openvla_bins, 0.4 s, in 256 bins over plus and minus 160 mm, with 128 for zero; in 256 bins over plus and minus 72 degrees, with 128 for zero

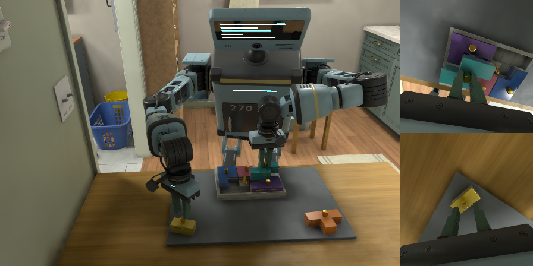R -53 231 961, 4 88 47, -73 -30 61, 28. L 227 106 1137, 3 88 47, -100 6 -7, 14. Base. Camera 737, -3 -88 -47

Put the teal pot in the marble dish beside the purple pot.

129 131 130 128 128 128 66 127 132 130 129 128 127 0 128 128 128
